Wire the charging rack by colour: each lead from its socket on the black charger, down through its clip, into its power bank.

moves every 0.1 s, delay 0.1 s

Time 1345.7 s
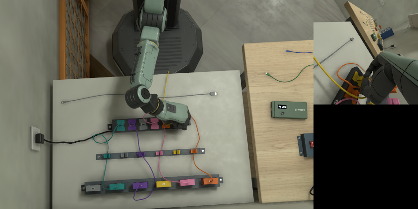C578 R521844300513591461599488505000t523544628i525562630m508553585r486549576e497813398

R501512500501499495500
R501514500501500494500
R501515501501500494500t500504499m500500499r500500499
R502516500t501505498i501496499
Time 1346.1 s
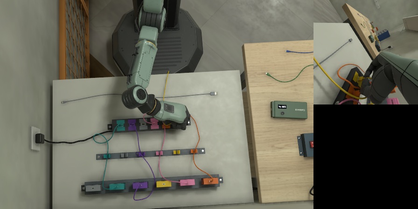C578 R521844300519590461598481505000t521544628i526562629m508553585r486549576e496813398

R502515500i501495499m500500499
R502515500501499498500t502506498m500500499r500500499
Ri501494499m500500499r500500498
Rt502507498i501494498m500500498
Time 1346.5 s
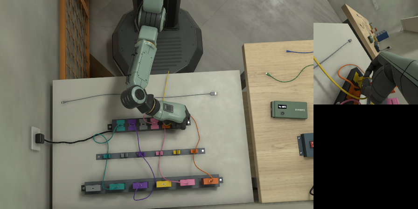C578 R522844300520590461598481506000t521545627i526562629m508553583r486549574e496813398

Ri501493498
Rt502508497m500500498r500501499
Ri501492497r500501499
R503516500t503509497m500500499r500501498
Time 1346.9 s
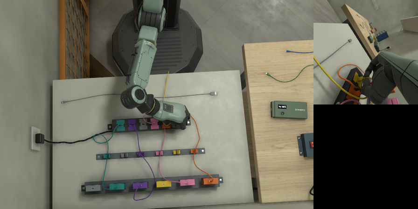C578 R522844300520590461598480505000t521545627i527562629m508553581r486550572e496813398

Rt503509496i501491496m500500499
R504516499t503510496i500491496m500501498
R504517499r500500499
R502517500t503510496i496493498r500500499
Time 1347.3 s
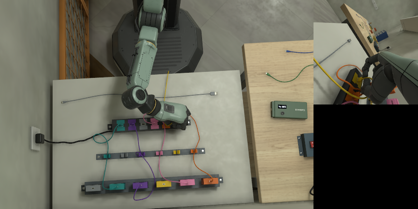C578 R523844300520590461598480505000t520548626i530559626m508554579r486551571e496813398

Ri498493499m500500499
Rt505509497i499492498m500500499r500501499
Ri502490496m500500498r500501498
Rt506508497i502491496
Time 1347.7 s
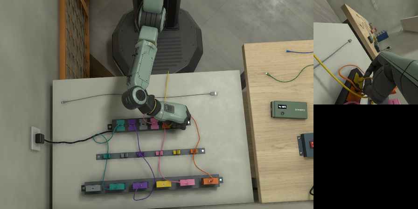C578 R523845300520590462598480506000t518549626i526559628m508554578r486551569e496813398

Rt505506499i501493498
Rt505503500i501495499m500500501r500499501
Rt505500501i500498500m500499503r500499503
Rm500499505r500498504
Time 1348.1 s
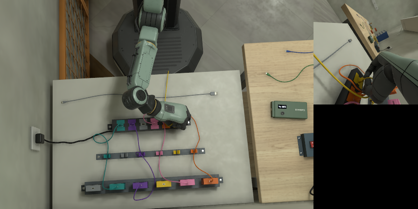C578 R523845300520590461598480506000t518549626i526559628m508553579r486550570e496813398

Rm500499505r500499504
Rt505501501m500500504r500499503
Rm500500503r500500502
Rr500500502
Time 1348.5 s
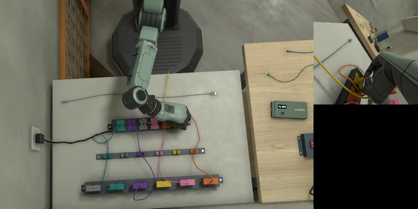C578 R523845300520590461598480506000t518549626i526559628m508552582r486549574e496813398

Rm500500502
hold
hold
hold
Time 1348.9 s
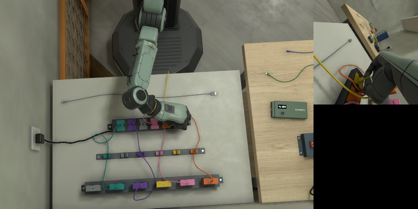C578 R523845300520590461598480506000t518549626i526559628m508552583r486549575e496813398

hold
R500511499
R500509499t505498502i500502502m500500502r500499501
R500507500t504492502i498510502m500500503r500499503
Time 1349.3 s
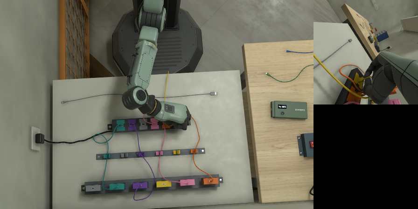C578 R523845300520590462598480506000t518549626i526560628m508552583r486549575e496813398

R499504500t504488504i498516503m500502504r500499504
R499502501t504487504i498516503m500501504
R499501502t504487503m500500504r500500502
R499501504t504489502i499503500m500500503
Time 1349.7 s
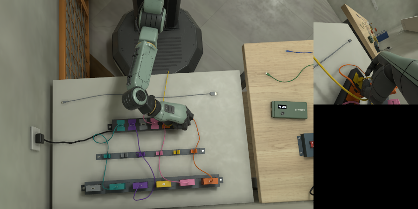C578 R523844300521590462598480506004t520541628i524576631m508553588r486548579e496813398

R499501505t504490501m500500502
R498498509t505490501
R497494516
R497488523t504492501
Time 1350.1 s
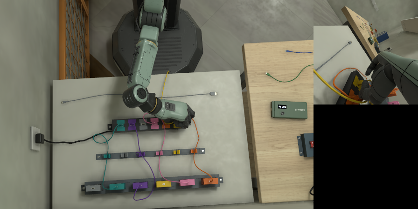C578 R523843304521590462598480506011t523535628i523577631m508553590r486548580e497814401

R499485527t503494501
R501487523
R502491516t499502500
R501495507t497506499
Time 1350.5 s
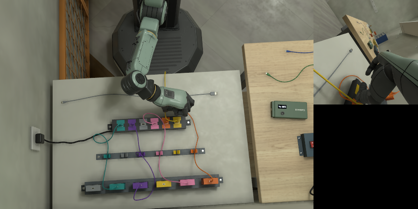C578 R523837314521590461598479506016t526530629i523577631m508553590r486548580e497817409

hold
Rt498504500
hold
hold
